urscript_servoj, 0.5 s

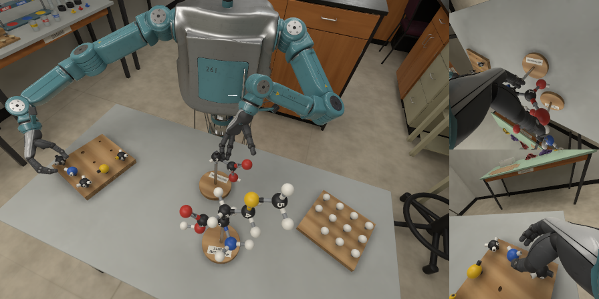R joints 56 61 -55 31 132 -64 -9, 516 -536 86, 8 78 -62, 90 -32 -29, 43, tips 15 18 124, 24 76 125, 7 75 125. L joints 61 33 -59 127 41 -88 -65, 479 92 200, 87 14 -47, 24 72 65, 96, tips 16 12 123, 24 -104 125, 7 -106 126. Torso joints 352. Base. Camera 951 66 779, -64 -3 -77, -10 99 5
servoj([0.9760, 1.0579, -0.9659, 0.5489, 2.2986, -1.1176, -0.1576]) # right
rq_move(141) # right
set_thumb([0.015, 0.018, 0.124]) # right
set_index([0.024, 0.076, 0.125]) # right
set_middle([0.007, 0.075, 0.125]) # right
servoj([1.0638, 0.5679, -1.0384, 2.2205, 0.7210, -1.5352, -1.1379]) # left
rq_move(0) # left
set_thumb([0.016, 0.012, 0.123]) # left
set_index([0.024, -0.104, 0.125]) # left
set_middle([0.007, -0.106, 0.126]) # left
set_torso([0.352])
set_base([0.000, 0.000, 0.0000])

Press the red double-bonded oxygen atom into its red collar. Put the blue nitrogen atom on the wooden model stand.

servoj([0.9221, 1.0522, -0.9540, 0.5873, 2.3133, -1.0531, -0.1026]) # right
rq_move(142) # right
set_thumb([0.015, 0.017, 0.124]) # right
rq_move(1) # left
set_thumb([0.016, 0.012, 0.124]) # left
set_base([0.000, 0.000, -0.0001])
